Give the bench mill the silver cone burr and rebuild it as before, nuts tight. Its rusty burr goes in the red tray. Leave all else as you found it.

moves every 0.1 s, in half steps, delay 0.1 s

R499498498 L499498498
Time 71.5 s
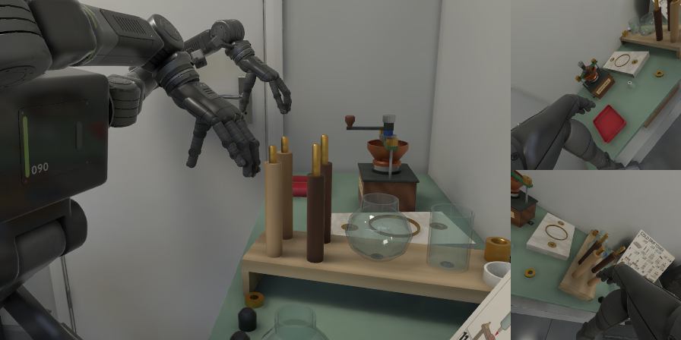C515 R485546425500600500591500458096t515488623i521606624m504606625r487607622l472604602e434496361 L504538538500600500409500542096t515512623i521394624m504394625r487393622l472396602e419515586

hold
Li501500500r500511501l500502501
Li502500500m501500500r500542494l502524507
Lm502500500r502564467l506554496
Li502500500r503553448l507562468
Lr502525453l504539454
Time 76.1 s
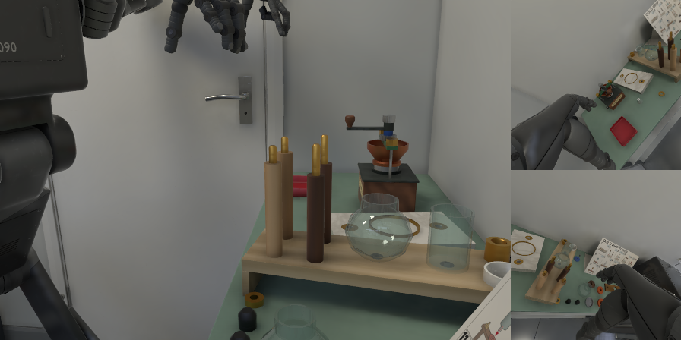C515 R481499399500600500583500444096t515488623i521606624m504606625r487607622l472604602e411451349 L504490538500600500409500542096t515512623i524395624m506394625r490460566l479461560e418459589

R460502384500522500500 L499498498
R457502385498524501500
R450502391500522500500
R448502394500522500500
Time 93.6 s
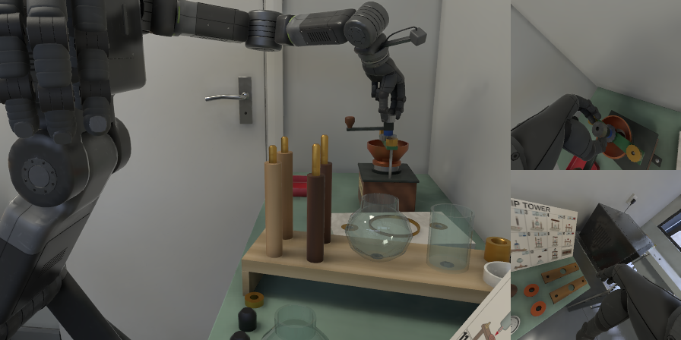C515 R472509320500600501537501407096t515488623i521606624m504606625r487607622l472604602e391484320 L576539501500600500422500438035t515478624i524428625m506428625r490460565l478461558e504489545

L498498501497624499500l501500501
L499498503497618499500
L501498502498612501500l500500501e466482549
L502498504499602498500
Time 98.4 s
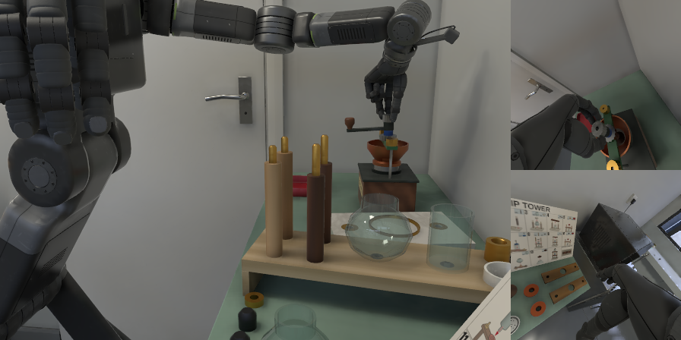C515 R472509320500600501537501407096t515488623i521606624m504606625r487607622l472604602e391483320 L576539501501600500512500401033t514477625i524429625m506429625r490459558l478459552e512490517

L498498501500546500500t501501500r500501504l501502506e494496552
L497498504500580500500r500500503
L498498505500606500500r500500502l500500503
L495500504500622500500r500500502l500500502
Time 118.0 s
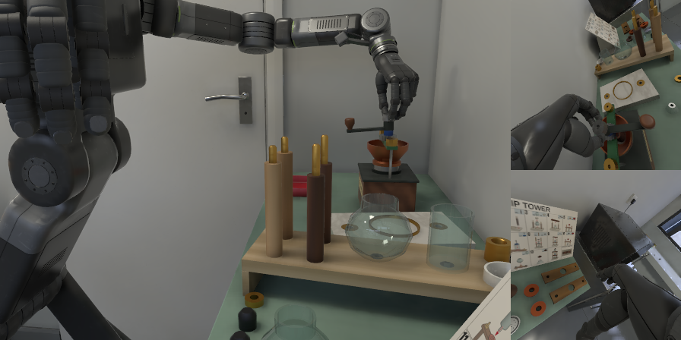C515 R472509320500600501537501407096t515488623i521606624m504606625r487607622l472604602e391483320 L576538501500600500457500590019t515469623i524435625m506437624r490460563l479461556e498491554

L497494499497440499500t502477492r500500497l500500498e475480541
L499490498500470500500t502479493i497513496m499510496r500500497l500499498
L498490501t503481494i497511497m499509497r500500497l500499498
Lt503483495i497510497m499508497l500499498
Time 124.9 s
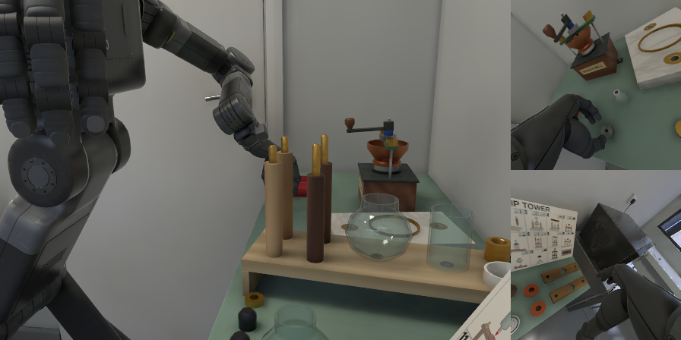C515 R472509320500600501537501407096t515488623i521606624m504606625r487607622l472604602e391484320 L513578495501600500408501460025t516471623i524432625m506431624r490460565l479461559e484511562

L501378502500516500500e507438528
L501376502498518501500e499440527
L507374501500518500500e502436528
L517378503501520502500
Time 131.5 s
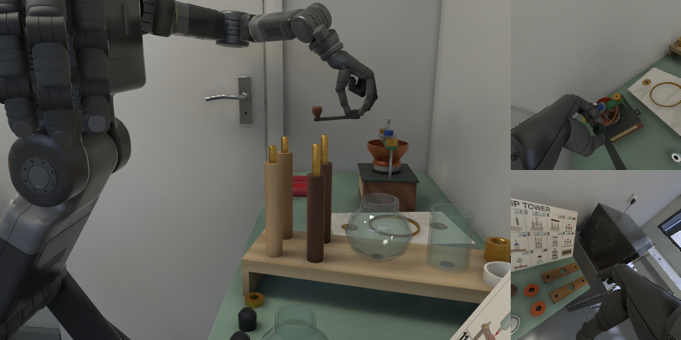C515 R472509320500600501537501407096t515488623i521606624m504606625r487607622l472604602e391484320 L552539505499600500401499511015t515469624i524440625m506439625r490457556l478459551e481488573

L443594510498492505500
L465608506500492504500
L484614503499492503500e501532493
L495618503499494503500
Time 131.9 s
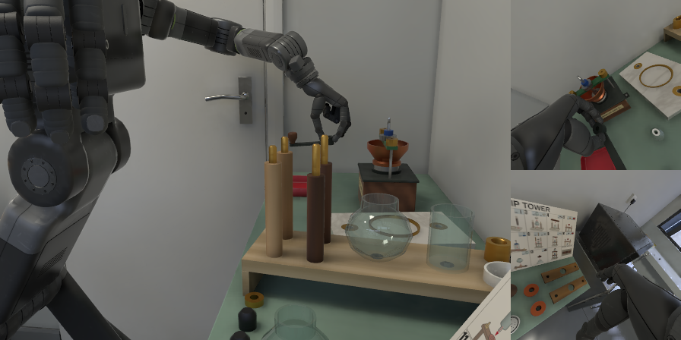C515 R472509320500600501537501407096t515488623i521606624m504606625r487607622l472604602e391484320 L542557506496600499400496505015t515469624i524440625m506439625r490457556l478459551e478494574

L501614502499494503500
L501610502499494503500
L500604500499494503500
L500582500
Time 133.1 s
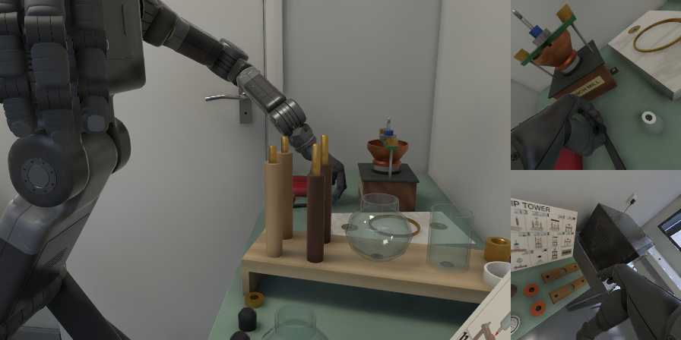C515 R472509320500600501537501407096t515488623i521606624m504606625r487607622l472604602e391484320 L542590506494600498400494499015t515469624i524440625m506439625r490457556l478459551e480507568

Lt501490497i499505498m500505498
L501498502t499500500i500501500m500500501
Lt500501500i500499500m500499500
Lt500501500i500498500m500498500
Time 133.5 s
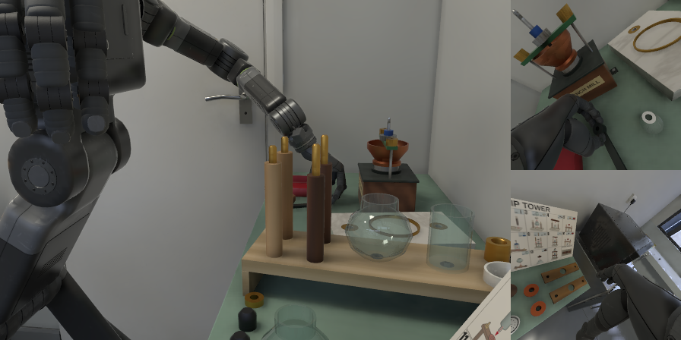C515 R472509320500600501537501407096t515488623i521606624m504606625r487607622l472604602e391484320 L542590507494600498400494499017t515471624i524439625m506438625r490457556l478459551e480507568

L500498500t500501500i500498500m500498500
Lt500502500i500497500m500497500
Lt500506500i500493500m500494500r500502504l500500502
Lt500505500l500501503
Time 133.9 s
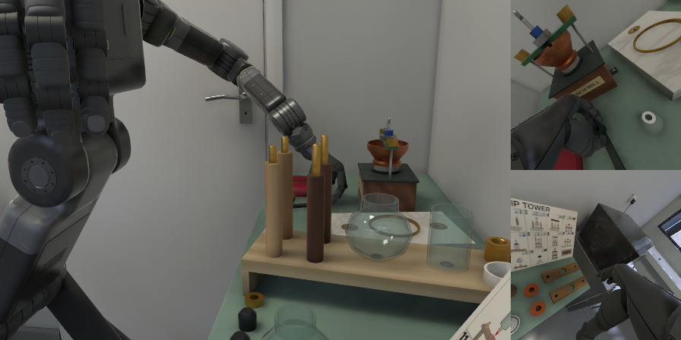C515 R472509320500600501537501407096t515488623i521606624m504606625r487607622l472604602e391484320 L541590506494600498400494499024t515474624i524435625m506434625r490457556l478459551e480507568

L501498502t500502500i499495500m500496500r500502507l501502506
hold
L501496502l500500503
L500494500r500500502l500500502
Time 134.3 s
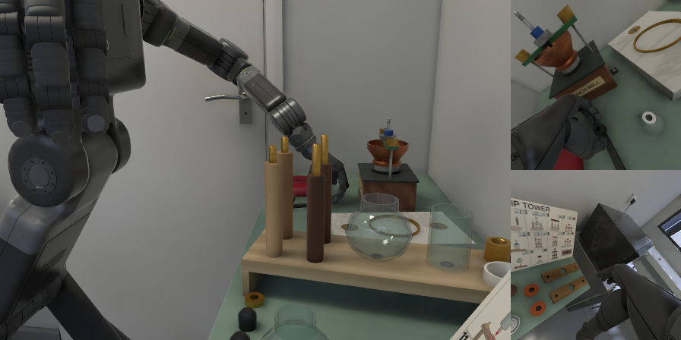C515 R472509320500600501537501407096t515488623i521606624m504606625r487607622l472604602e391484320 L541590507494600498400494499030t515476624i524431625m506430625r490459563l479461557e480507568

L500484500r500500502l500500502
L501472502
L501446502r500500502e500470513
L502418499499500498500e500458518
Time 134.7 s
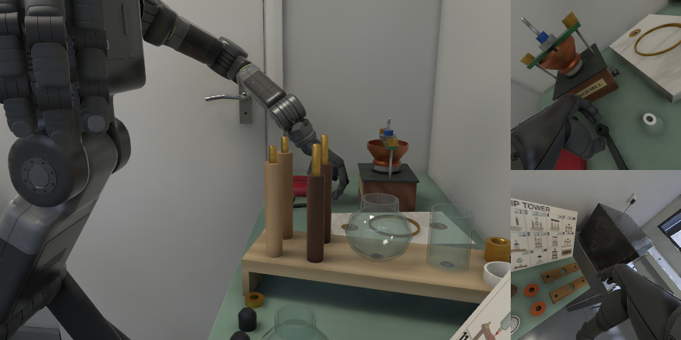C515 R472509320500600501537501407096t515488623i521606624m504606625r487607622l472604602e391484320 L541585507494600498400494499030t515476624i523431625m506430625r490459565l478461559e479505569

L502392499
L500382500501500497500
L506378499
L519376498
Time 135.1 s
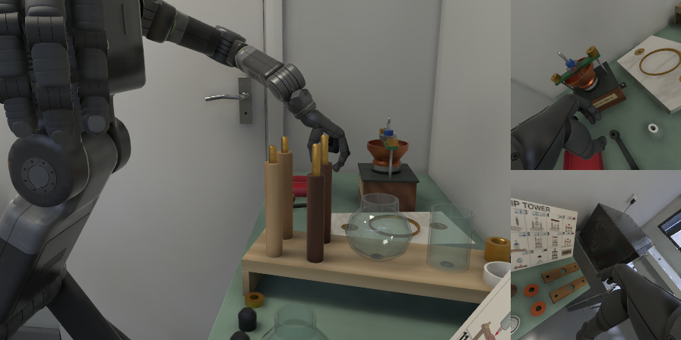C515 R472509320500600501537501407096t515488623i521606624m504606625r487607622l472604602e391484320 L542564506496600498400496499030t515476624i523431625m506430625r490459566l478461559e478496573

L538380495502500499500
L554390492
L574404487501500497500e541470474
L588416485501500497500e549474463
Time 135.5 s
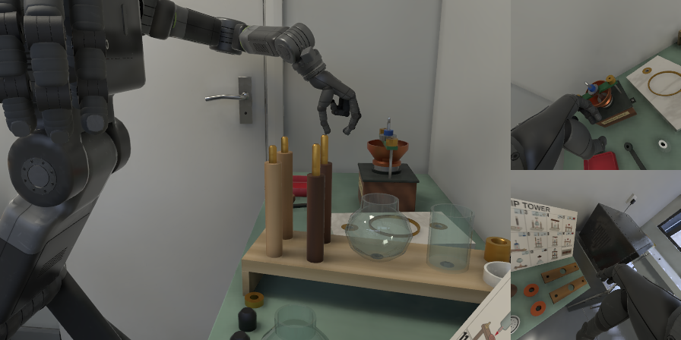C515 R472509320500600500537501407096t515488623i521606624m504606625r487607622l472604602e391484320 L551543505497600499400497499030t515476624i523431625m506430625r490459566l478461559e483490571

L601426483e556476454
L603436484501500497500e557482447
L593466487501500497500e550490447
L579494489
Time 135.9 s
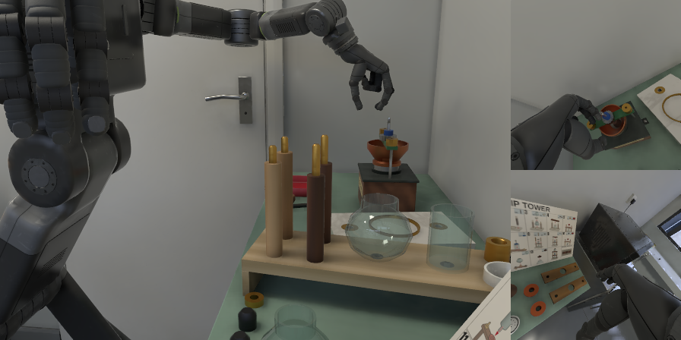C515 R472509320500600500537501407096t515488623i521606624m504606625r487607622l472604602e391484320 L569531502499600499400499499030t515476624i523431625m506430625r490459566l478461559e493486562

L549526492501500497500
L521544499
L503550501
L497544504
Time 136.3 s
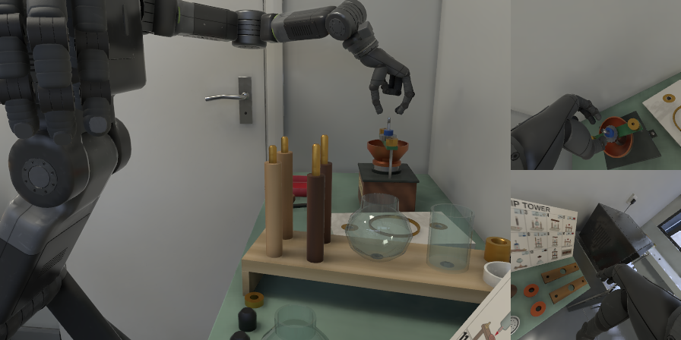C515 R472509320500600501537501407096t515488623i521606624m504606625r487607622l472604602e391484320 L576538501499600500400499499030t515476624i523431625m506430625r490459566l478461559e496489558

L498540501
L498538501
L498532501
L499522503
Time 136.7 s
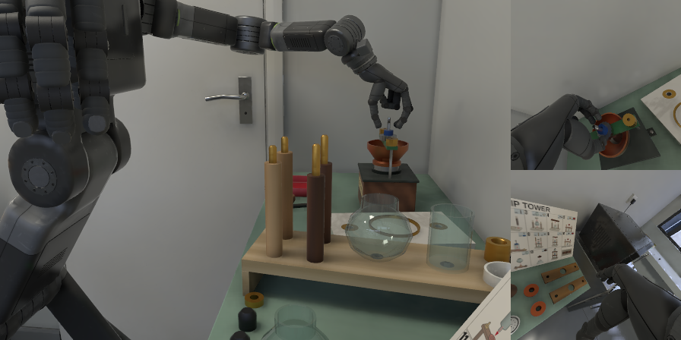C515 R472509320500600501537501407096t515488623i521606624m504606625r487607622l472604602e391484320 L576545501499600500400499499030t515476624i523431625m506430625r490459566l478461559e496492557

L501512502
hold
hold
hold
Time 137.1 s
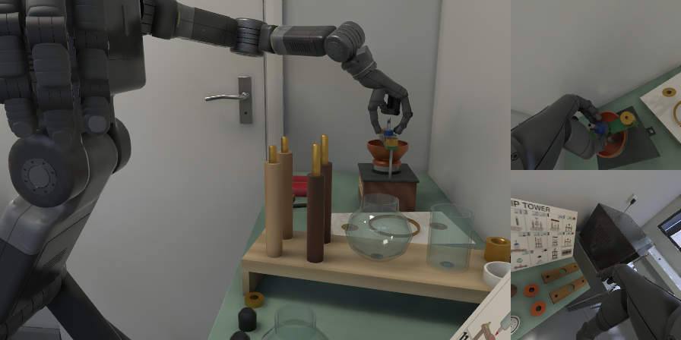C515 R472509320500600501537501407096t515488623i521606624m504606625r487607622l472604602e391484320 L576547501500600500400500499030t515476624i523431625m506430625r490459566l478461559e496493557

hold
Lt500496500i500505500m500505500
Lt500491500i500510500m500510500
Lt500499500i500501500m500501500
Lt500493499i500503499m500503499r500500499l501500499
Lt500499500i500504500m500504500r500501500l500500501
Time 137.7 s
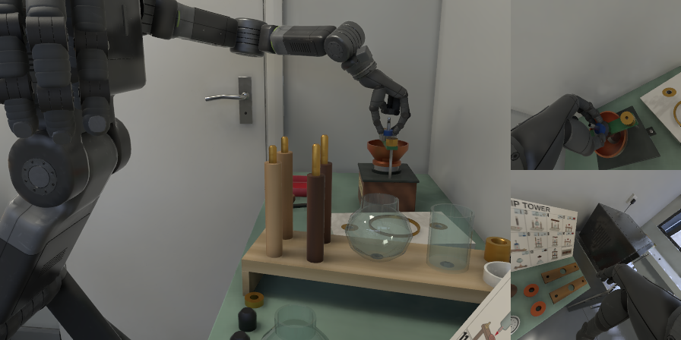C515 R472509320500600501537501407096t515488623i521606624m504606625r487607622l472604602e391484320 L576547501500600500400500499021t515471624i524435625m506435625r490459566l479461559e496493557

Lt500497500i500504500m500505500
Lt500503501i500504500m500504500
Lt501495499i500500499m500500499
Lt501488497i499503499m500503498r500500497l501500497
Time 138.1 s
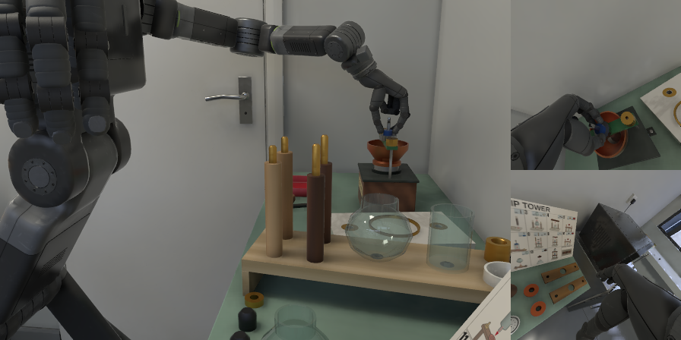C515 R472509320500600501537501407096t515488623i521606624m504606625r487607622l472604602e391484320 L576546501500600500400500499016t515470624i524439625m506439625r490460566l478461560e496493557

Lt501483495i499506498m500506497
L498496501t501486496i499508498m500507497r500500497
L499490503t501486496i499510497m499509497r500500497l501500498
L499480503r500500497l501500498
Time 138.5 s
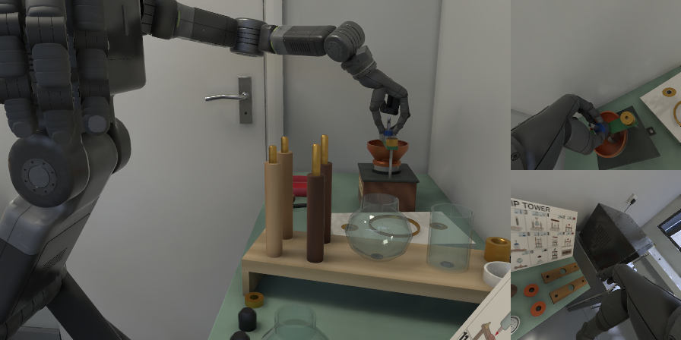C515 R472509320500600501537501407096t515488623i521606624m504606625r487607622l472604602e391484320 L576546501500600500400500499013t515467624i524439625m506439625r491460562l479461557e496493557

L501468502l500500498
L500458500i498508497r500500497l500500498
L500452500
L498454501r500499497l500499498e502476504
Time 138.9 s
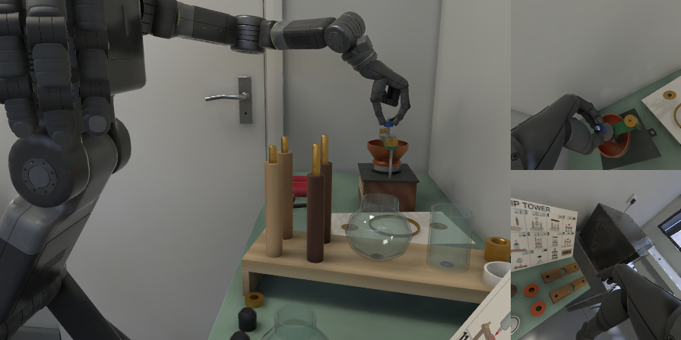C515 R472509320500600501537501407096t515488623i521606624m504606625r487607622l472604602e391484320 L576539501500600500400500499013t515468624i524440625m505440625r491460559l479460554e496490558

L498462501
L499472503
L501484502t501485495r499499499l500499498
hold
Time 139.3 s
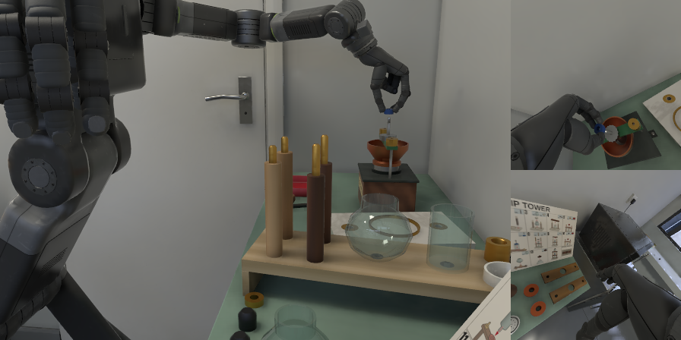C515 R472509320500600501537501407096t515488623i521606624m504606625r487607622l472604602e391484320 L576533501500600500400500499013t515468624i524440625m505440625r491459557l479459552e496487558

hold
L498500501r500498499l500499499
hold
L494492501
L487484500
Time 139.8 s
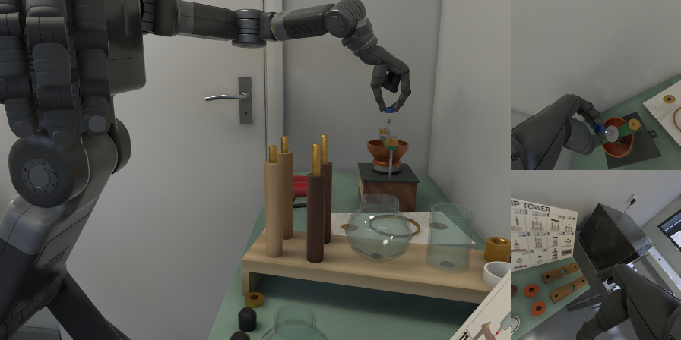C515 R472509320500600501537501407096t515488623i521606624m504606625r487607622l472604602e391484320 L575533501500600500400500499013t515468624i524440625m505440625r490457556l478458551e496487558

L463490496
L434508491
L408526488500498500500
L394534486
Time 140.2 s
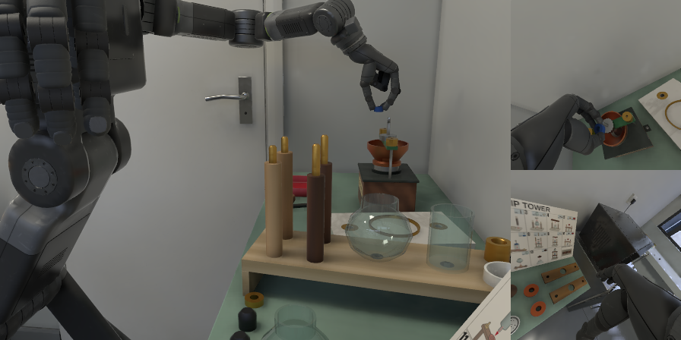C515 R472509320500600501537501407096t515488623i521606624m504606625r487607622l472604602e391484320 L565534499500600500400500499013t515468624i524440625m505440625r490457556l478458551e492488563

L393546484e468512531
L400556485
L417576488
L433594490
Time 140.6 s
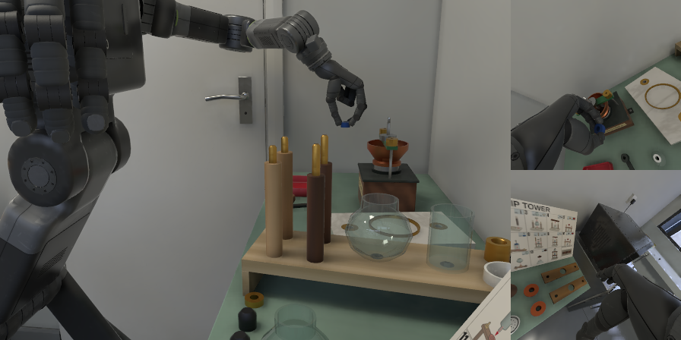C515 R472509320500600501537501407096t515488623i521606624m504606625r487607622l472604602e391483320 L546544496500600500400500498013t515468624i524440625m505440625r490457556l478458551e487492568

L459606493
L479614497
L494616501e498544486
L499620503e500544482
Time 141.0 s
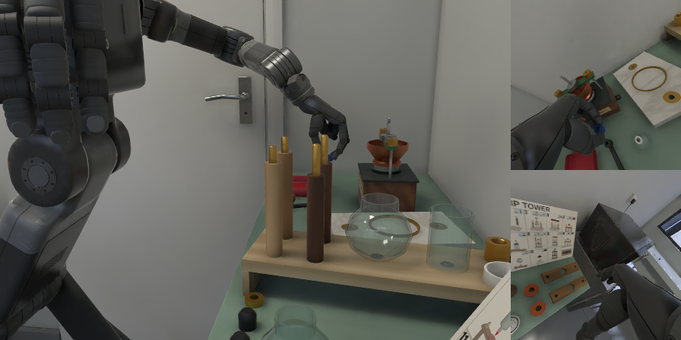C515 R472509320500600501537501407096t515488623i521606624m504606625r487607622l472604602e391483320 L540566495500600500400500498013t515468624i524440625m505440625r490457556l478458551e485501566

L501612502e501544479
L498606501e499546479
L500584500
L499564503
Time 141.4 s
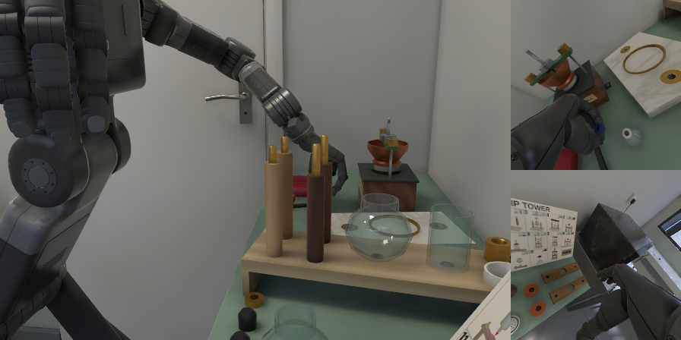C515 R472509320500600501537501407096t515488623i521606624m504606625r487607622l472604602e391484320 L540586495499600500400499498013t515468624i524440625m505440625r490457556l478458551e485509563

L501540502
L501524502
hold
L500502500
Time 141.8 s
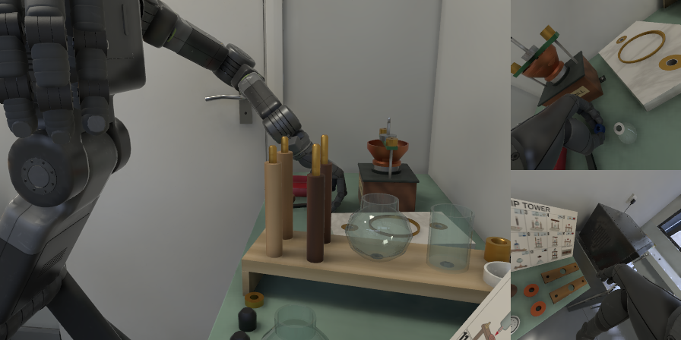C515 R472509320500600501537501407096t515488623i521606624m504606625r487607622l472604602e391484320 L540591495500600500400500498013t515468624i524440625m505440625r490457556l478458551e485512561

hold
hold
L501500502
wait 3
L503502501
hold
hold
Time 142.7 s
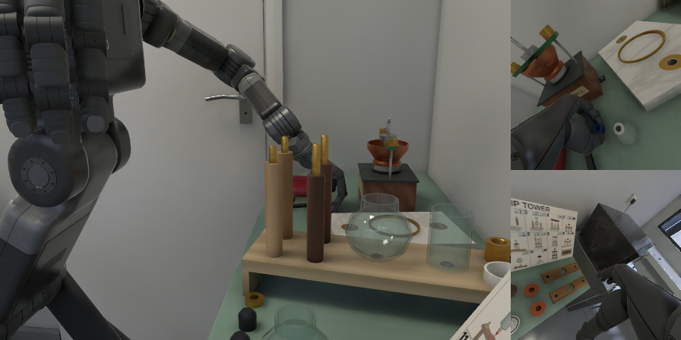C515 R472509320500600501537501407096t515488623i521606624m504606625r487607622l472604602e391484320 L540592495500600500400500498013t515468624i524440625m505440625r490457556l478458551e485512561

hold
L501500502t501491498i499504499m500504499
Lt500499500i500501500m500501500
L501498502t500501500i500499500m500499500
Lt500501500i500498500m500498500
Lt500502500i500498500m500498500
L501500502t500502500i500497500m500497500
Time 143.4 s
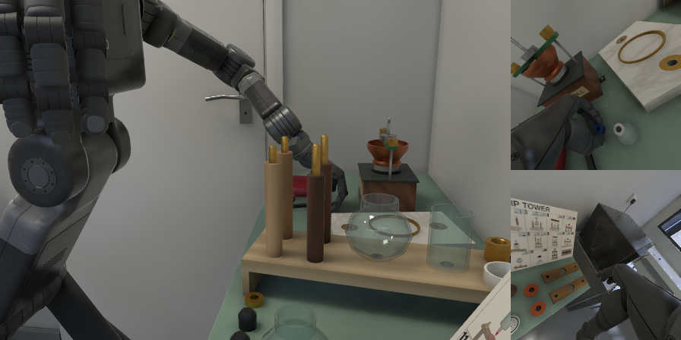C515 R472509320500600501537501407096t515488623i521606624m504606625r487607622l472604602e391484320 L540591495500600500400500498017t514470624i524438625m505438625r490457556l478458551e485512561

Lt500506500i500494500m500494500r500502502l500501501
Lt501505500r500502506l501502505
L501498502t501503500m501496500r500500505l500502504
L501496502i500498500r500501503l501502506
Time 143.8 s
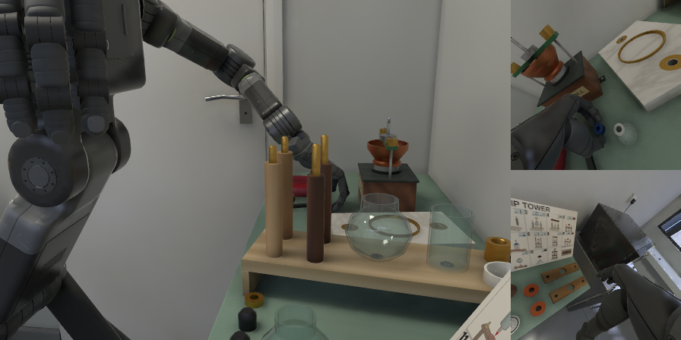C515 R472509320500600501537501407096t515488623i521606624m504606625r487607622l472604602e391484320 L540591495500600500400500498028t515475624i524433625m505432625r490459560l478459553e485512561

L500494500r500500502
L500488500t500505500i500495500m500495500r500500502l501501504
L500476500t500509500i500491500m500490500r500500502l500500502
L501452502500502500500m500491500r500500502
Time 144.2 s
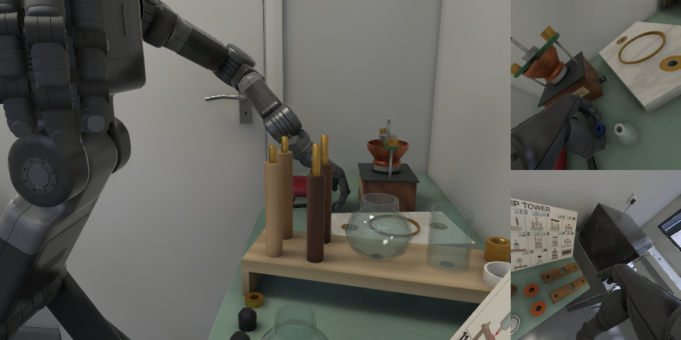C515 R472509320500600501537501407096t515488623i521606624m504606625r487607622l472604602e391484320 L540590495500600500400500498033t515477624i524429625m506429625r490459563l479461558e484511562

L501424502500504500500r500500502l500500501e503460521
L501396502500506500500i500498500e501448526
L501382502500508500500t500501500r500500502e499442527
L503374501500508500500r500501501e499442525
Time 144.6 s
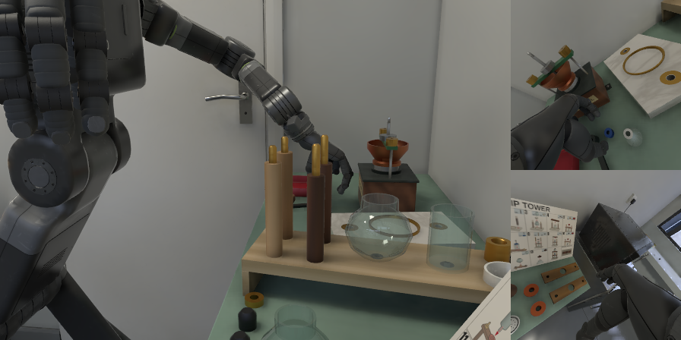C515 R472509320500600501537501407096t515488623i521606624m504606625r487607622l472604602e391483320 L540575495500600500400500501047t515484624i524422625m506422626r490459565l479461560e485502566

L507374501500510500500
L520376504500510500500
L539380508500510500500
L563394512500510500500
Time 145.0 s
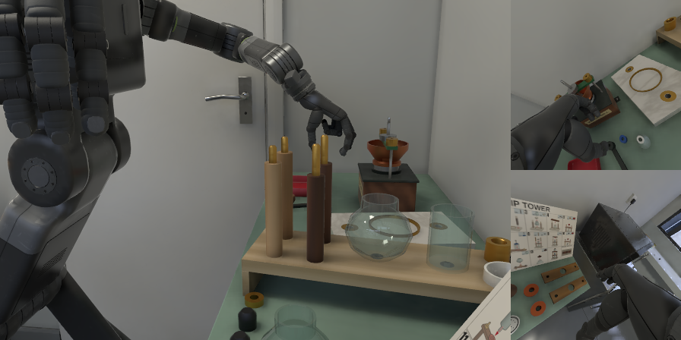C515 R472509320500600501537501407096t515488623i521606624m504606625r487607622l472604602e391484320 L542551496501600500400501507047t515484624i524422625m506422625r490460566l479461560e484492569

L585408515501510502500
L601424516500510500500e528466480
L611436518500508500500
L611460518500508500500
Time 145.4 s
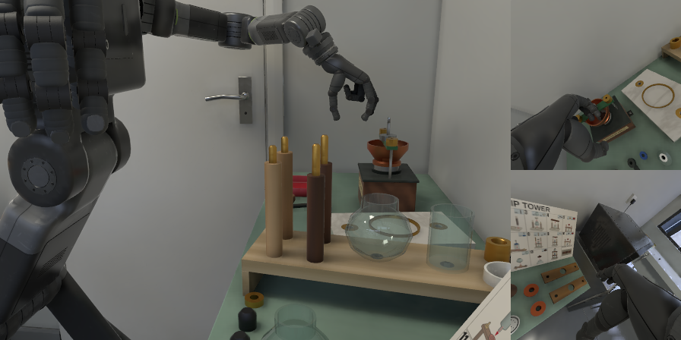C515 R472509320500600500537501407096t515488623i521606624m504606625r487607622l472604602e391483320 L558535498500600500401500514047t515484624i524422625m506422626r490460566l479461560e489486566

L599488517500510500500
L573524514499510498500
L537558509
L511580504
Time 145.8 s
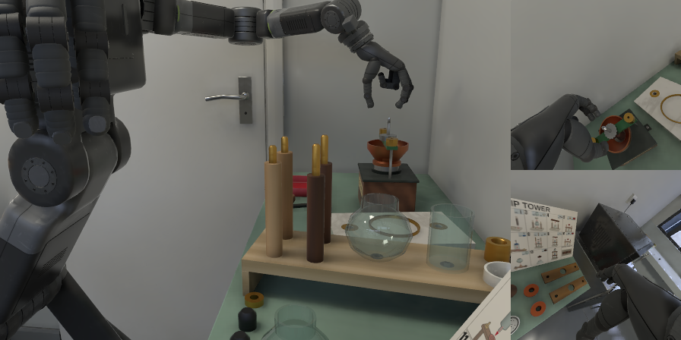C515 R472509320500600501537501407096t515488623i521606624m504606625r487607622l472604602e391484320 L576534501500600500402500520047t515484624i524422625m506422626r490460566l479461560e494487560

L499582503
L498562501e500520496
L498542501
L500522500t500494500i500505500m500506500
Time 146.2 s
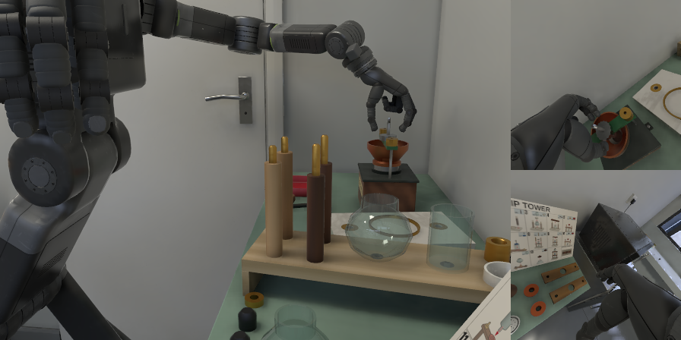C515 R472509320500600501537501407096t515488623i521606624m504606625r487607622l472604602e391484320 L576548501500600500402500520047t515484624i524422625m506422626r490460566l479461560e494492559

Lt500489500i500511500m500511500
L498504501t500495499i500502500m500502499
Lt500499500i500501500m500501500
L499500503t500497499i500502499m500503499
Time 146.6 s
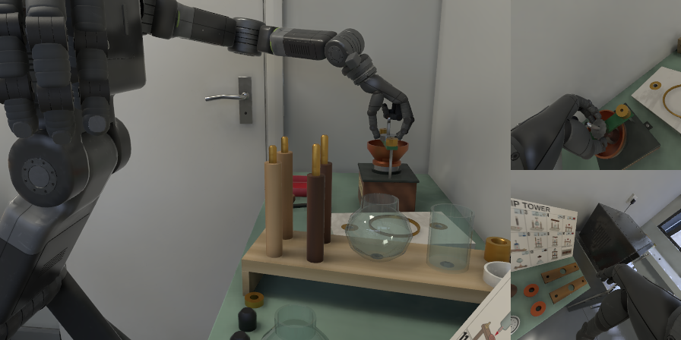C515 R472509320500600501537501407096t515488623i521606624m504606625r487607622l472604602e391484320 L576550501501600500402501520035t515478624i524428625m506428625r490460566l479461560e494493559

Lt501490498i499507499m500508499r500499498l500499498
Lt501484496i499509498m500510497r500500497l501500497
Lt501483496
Li499508499r500500497l501499497
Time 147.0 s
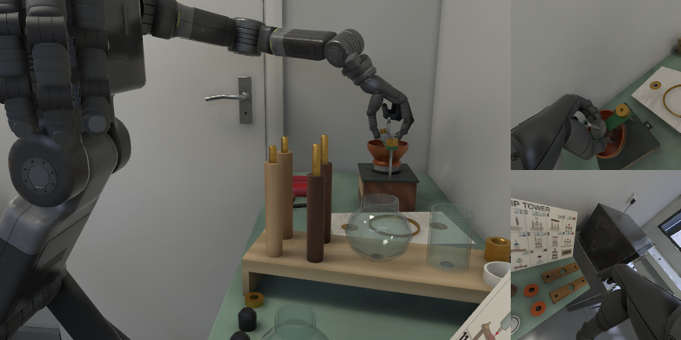C515 R472509320500600501537501407096t515488623i521606624m504606625r487607622l472604602e391484320 L576550501501600500402501520032t515476624i524430625m507430625r490460564l479461558e494493559

L498498501r500500497l501500497
hold
Lr500500497l500500498
hold
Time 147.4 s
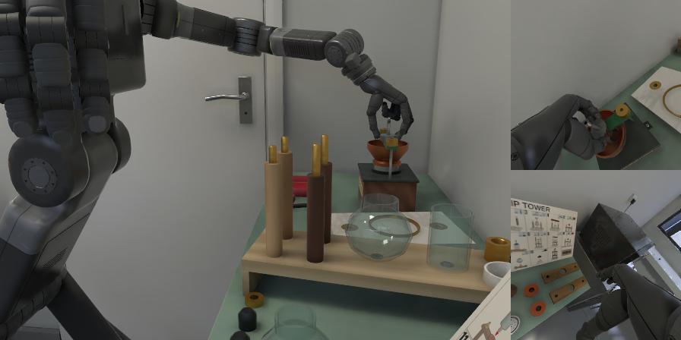C515 R472509320500600501537501407096t515488623i521606624m504606625r487607622l472604602e391484320 L576550501501600500402501520031t515476624i524430625m507430625r491460560l480461554e494493559

Lr499499497l500500498
hold
L500496500l500499498
L500492500
L500486500500502500500r500499499
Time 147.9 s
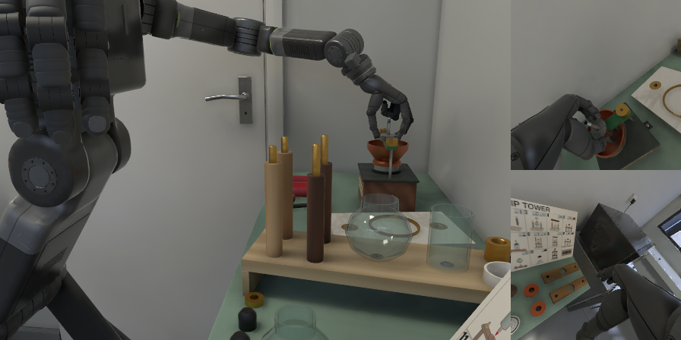C515 R472509320500600501537501407096t515488623i521606624m504606625r487607622l472604602e391484320 L576549501501600500402501520031t515476624i524430625m507430625r490459557l479460552e494492559

L498476501
L499466503r500499499l500499499
L499458503
L500454500
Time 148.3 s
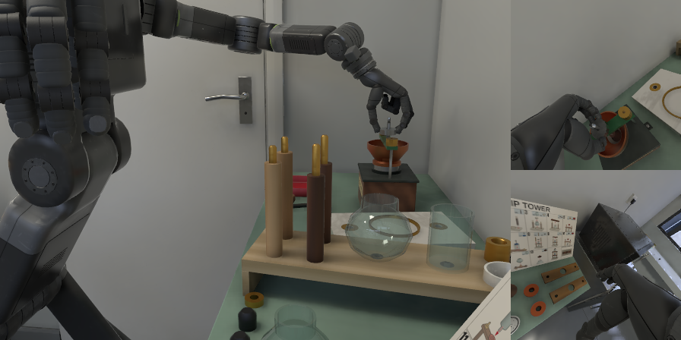C515 R472509320500600501537501407096t515488623i521606624m504606625r487607622l472604602e391484320 L576544501501600500402501521031t515476624i524430625m507430625r490458556l478459551e494491560

L500452500
L498454501
L499460503
L498470501
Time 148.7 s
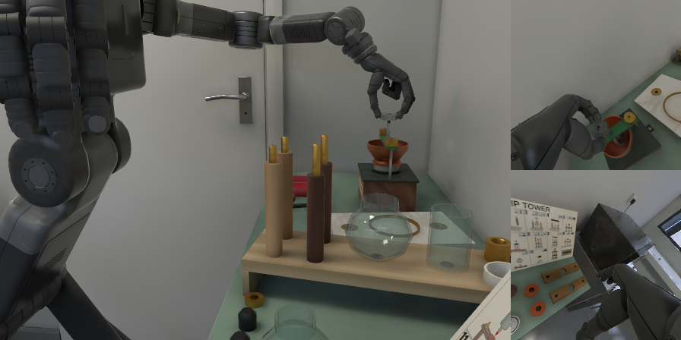C515 R472509320500600501537501407096t515488623i521606624m504606625r487607622l472604602e391484320 L576536501501600500402501520031t515476624i524430625m507430625r490458556l478458551e494488561

L501480502
hold
hold
hold
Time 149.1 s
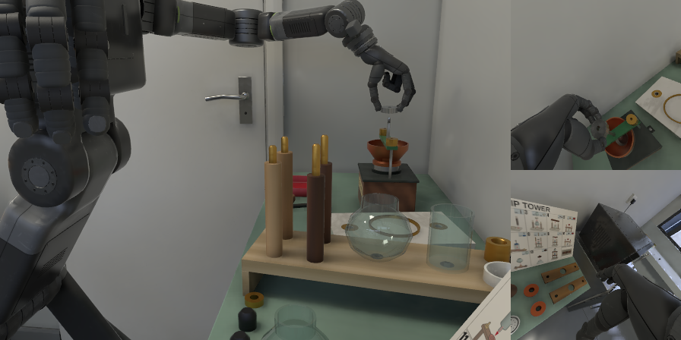C515 R472509320500600501537501407096t515488623i521606624m504606625r487607622l472604602e391484320 L576534501500600500402500520031t515476624i524430625m507430625r490458556l478458551e494487561

L497486499
L494476496500502500500
L475476481500504500500
L453492462500506500500e496490506
L436522444500508500500
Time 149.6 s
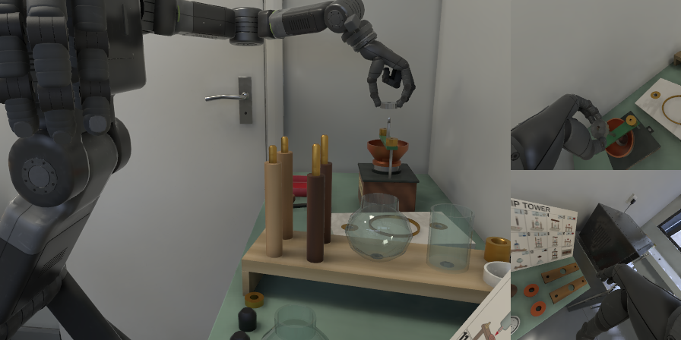C515 R472509320500600501537501407096t515488623i521606624m504606625r487607622l472604602e391484320 L573530499500600500402500522031t515476624i524430625m507430625r490458556l478458551e494486561

L429550439500508500500
L423570435501508502500
L424572434500508500500
L424570434498506501500
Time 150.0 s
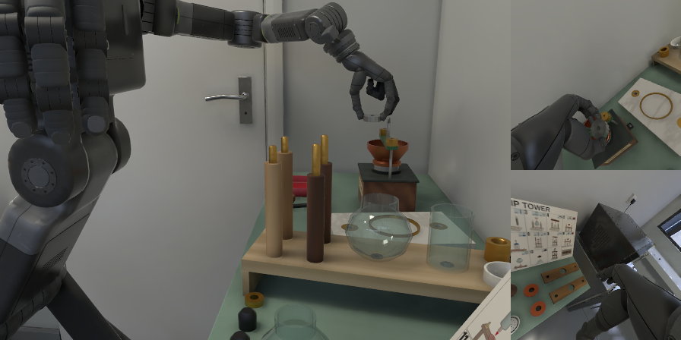C515 R472509320500600501537501407096t515488623i521606624m504606625r487607622l472604602e391484320 L560540487501600501404500527031t515476624i524430625m507430625r490458556l478458551e494490560

L423572435498506501500
L423572435498506501500
L424572434500508500500e510544469
L424574432501508502500e512546461
